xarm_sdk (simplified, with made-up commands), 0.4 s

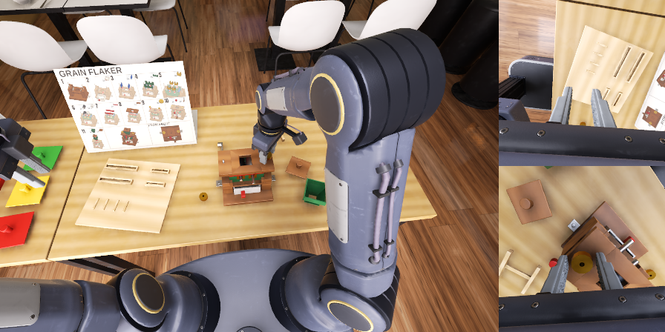R 442 -108 155, 0 0 -100, -76 65 0, 38. L 342 421 297, 0 -1 -100, 100 5 0, 26. Base. Camera 41 -7 733, 53 -6 -84, -11 -99 0
right.set_servo_cartesian([442.1, -107.5, 154.6, 180.0, 0.1, -130.3])
right.set_gripper_position(294)
left.set_servo_cartesian([342.1, 420.9, 297.3, 179.9, 0.4, 93.0])
left.set_gripper_position(200)
base.move(0.0, 0.0, 0.0)

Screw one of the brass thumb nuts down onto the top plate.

right.set_servo_cartesian([442.3, -107.4, 155.3, 180.0, 0.0, -78.6])
left.set_servo_cartesian([341.9, 421.2, 297.1, 179.9, 0.4, 93.0])
